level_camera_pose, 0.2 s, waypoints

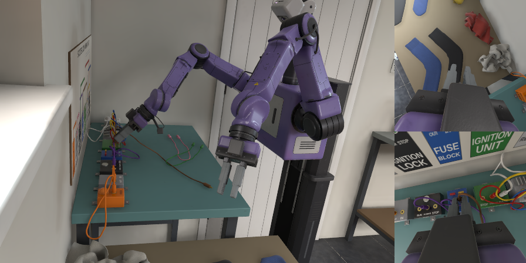R -251 432 1166, -67 73 -16, -23 0 97, 10. L 109 356 679, -20 84 -51, -93 1 38, 20. Base. Camera 1349, 3 31 95, 99 -11 0
R437608542433573484477500597010 L527589420480584449407501538020 B500500500

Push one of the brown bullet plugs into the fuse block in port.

R436613542432572484477500597000
